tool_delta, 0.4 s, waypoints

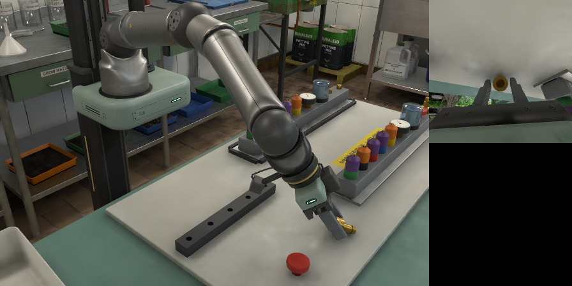R 227 509 617, 56 82 -7, 13 0 99, 40. Camera 542, 0 48 88, 100 0 0

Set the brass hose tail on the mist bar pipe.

R501500502500500500460
